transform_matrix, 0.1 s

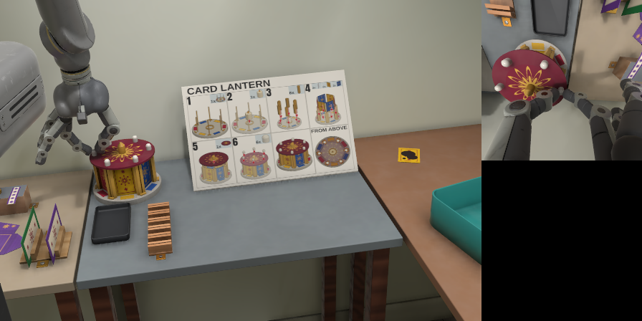R 655 65 121, 20 6 -98, -26 97 1, 5, tips 0 -16 176, 30 110 167, 0 12 178, -30 110 167. Camera -506 -407 688, 88 11 -46, 9 -99 -6
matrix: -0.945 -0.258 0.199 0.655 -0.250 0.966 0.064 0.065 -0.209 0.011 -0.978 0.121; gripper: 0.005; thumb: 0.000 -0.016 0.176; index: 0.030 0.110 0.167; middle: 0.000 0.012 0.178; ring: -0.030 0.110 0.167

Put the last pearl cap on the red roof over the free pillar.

matrix: -0.945 -0.258 0.200 0.655 -0.250 0.966 0.064 0.065 -0.210 0.011 -0.978 0.121; gripper: 0.000; thumb: 0.000 -0.013 0.175; middle: 0.000 0.008 0.177; ring: -0.030 0.111 0.168
